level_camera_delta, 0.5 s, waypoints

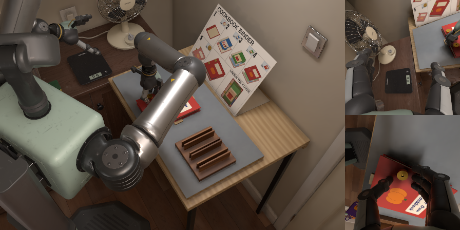R -93 1129 933, 0 100 0, 51 0 86, 41, tips 0 -30 145, 23 29 146, 0 28 147, -23 27 147. L -330 909 1066, 60 58 55, 35 43 -83, 126, tips 0 76 145, 23 -74 147, 0 -74 147, -23 -74 147. Base. Camera 1195, 0 81 59, 100 0 0

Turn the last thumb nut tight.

R500467500500500500501t500500500i500499500m500501500r500501500 L500500500
